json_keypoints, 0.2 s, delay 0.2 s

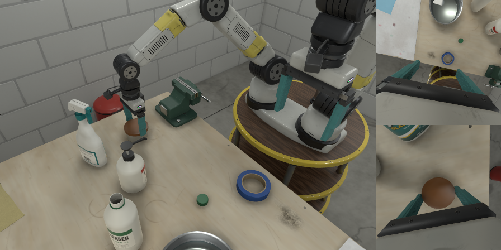R 644 -322 53, 0 0 -100, 0 -100 0, 96. L 505 239 397, 0 0 -100, 0 -100 0, 110. Camera 989 445 791, -46 -58 -67, -79 62 1
{"right": {"points": [644.0, -321.7, 173.3, 643.5, -263.8, 53.3, 643.6, -379.8, 53.4]}, "left": {"points": [505.5, 239.1, 516.7, 505.2, 174.1, 396.7, 505.3, 304.1, 396.7]}}

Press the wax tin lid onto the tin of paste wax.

{"right": {"points": [644.5, -321.4, 164.0, 644.1, -268.4, 44.0, 644.1, -374.5, 44.1]}, "left": {"points": [505.6, 239.2, 516.6, 505.4, 174.2, 396.6, 505.5, 304.2, 396.6]}}
